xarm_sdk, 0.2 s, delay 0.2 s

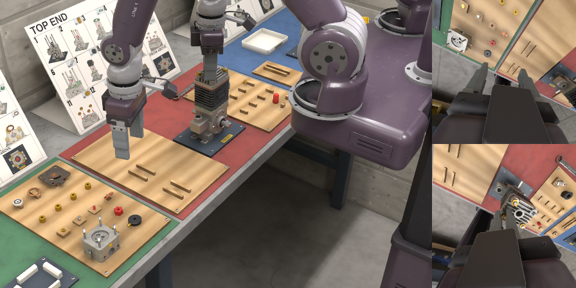R 426 28 1065, 0 0 -100, 66 -75 0, 12. L 422 318 1034, 0 0 -100, 34 -94 0, 68. Base. Camera -291 1036 1771, 46 -66 -59, -82 -58 2
right.set_servo_cartesian([426.4, 28.0, 1064.9, -179.8, -0.1, 41.5])
right.set_gripper_position(109)
left.set_servo_cartesian([421.8, 317.9, 1034.5, 180.0, -0.2, 20.2])
left.set_gripper_position(614)
base.move(0.0, 0.0, 0.0)

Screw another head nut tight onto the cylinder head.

right.set_servo_cartesian([428.2, 22.6, 1064.0, -180.0, 0.0, -11.0])
right.set_gripper_position(0)
left.set_servo_cartesian([422.2, 317.8, 1034.4, 180.0, -0.1, 20.2])
base.move(-0.1, 0.1, 0.0)
